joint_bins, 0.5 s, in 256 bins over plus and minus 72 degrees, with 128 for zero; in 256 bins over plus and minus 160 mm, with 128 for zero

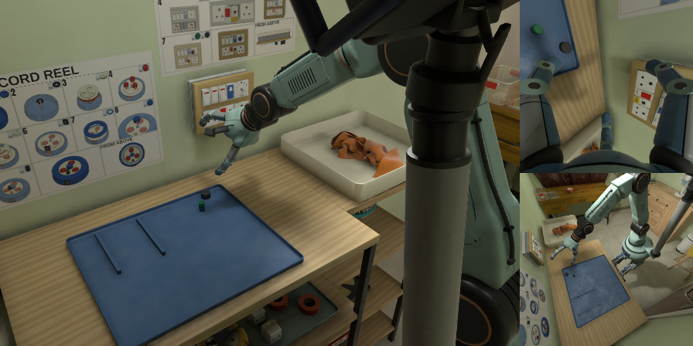R joints -3 10 105 -3 6 39, 618 32 162, 73 4 -68, 58 -56 59, 127, tips 0 -76 147, 59 34 147, -60 34 147. Torso joints 149. Base. Camera -199 530 663, 68 -51 -53, -59 -81 1

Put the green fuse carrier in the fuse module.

117 159 73 127 215 138 160 128 141 128 116 120 128 139 121 128 128 128 128 128
